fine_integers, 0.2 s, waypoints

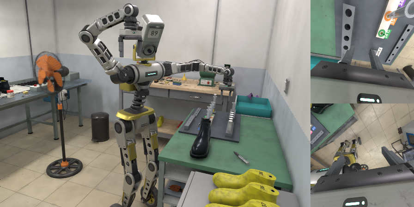R 251 -316 517, 0 0 -100, 0 -100 0, 110. L 408 516 160, -2 -1 -100, -93 -37 2, 46. Base. Camera 1168 -1156 624, -63 72 -28, 74 67 4
25125,-31577,51660,-31403,-5,-18,11000,40798,51612,16031,25812,-17569,-89,4565,0,0,0

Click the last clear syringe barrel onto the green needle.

25135,-31583,51645,-31406,-4,-10,11000,41890,56401,15239,25896,-17631,-63,4565,-1,0,0
